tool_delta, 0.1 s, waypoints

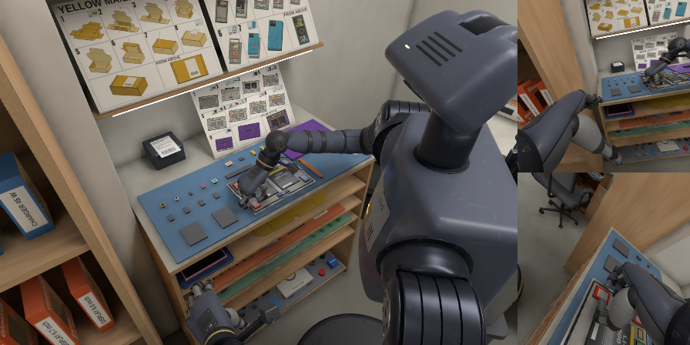R -43 797 755, 0 100 0, -82 0 -57, 12, tips 18 28 106, 17 66 108, 7 45 63, -10 43 56, -22 41 51. L -93 672 353, 16 83 53, 71 28 -64, 96, tips 15 12 123, 21 -106 124, 4 -106 125, -13 -107 122, -28 -104 102. Camera 817, -2 66 75, 100 4 0

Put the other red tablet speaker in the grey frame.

R500500500500500500503t500497502i500500500m500500500r500500500l501499500 L499500500
